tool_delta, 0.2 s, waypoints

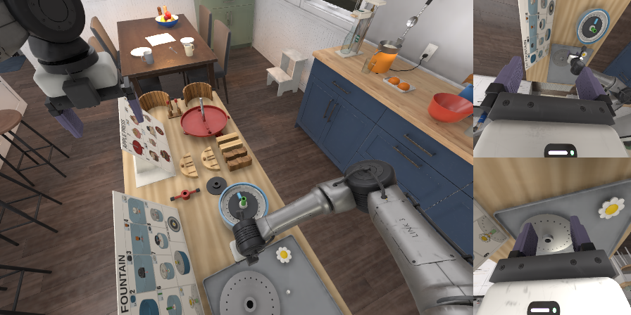R 32 719 178, 0 100 0, 92 0 38, 58. L -236 239 289, 0 100 0, 92 0 38, 94. Base. Camera 1697, 0 77 64, 100 0 0

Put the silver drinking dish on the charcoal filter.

R454485520500500500500 L500500501 B500500500
